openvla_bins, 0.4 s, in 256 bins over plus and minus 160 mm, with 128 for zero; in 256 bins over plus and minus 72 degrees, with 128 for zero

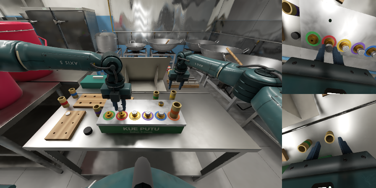R 229 -45 639, 1 71 70, 100 5 -6, 58. L -95 63 433, 0 78 62, 100 1 -1, 25. Base. Head 1 38. Camera 468, 0 -79 -62

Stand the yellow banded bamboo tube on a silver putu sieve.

129 138 137 128 128 128 135 128 133 132 128 128 128 0 128 128 128 128 128
